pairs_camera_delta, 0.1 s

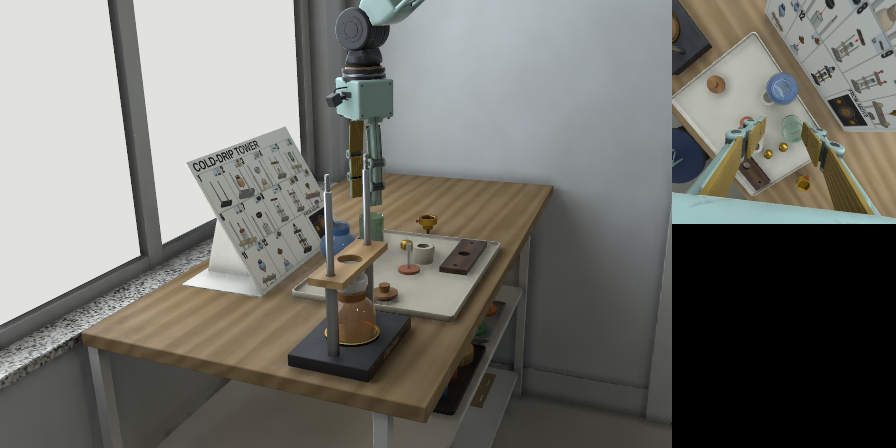R 65 -73 1467, 3 95 30, -38 -26 89, 72. Camera 546, -3 -95 -31

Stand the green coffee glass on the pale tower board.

position x=+11 y=+3 z=+30 rotation rx=+0.6 ry=+1.9 rz=+0.5
